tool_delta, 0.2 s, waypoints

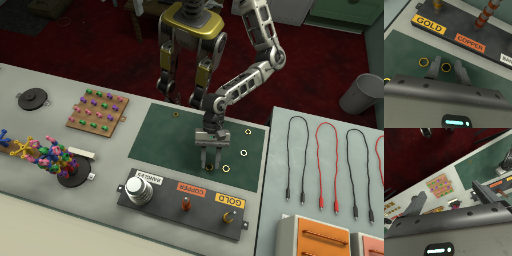R -184 359 570, 0 100 0, 86 0 -51, 110. L 69 723 252, -4 70 -71, -100 0 6, 34. Base. Camera 759, 1 88 48, 100 -1 0

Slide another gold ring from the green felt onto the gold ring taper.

R500500500 L498501500500500500500 B500500500
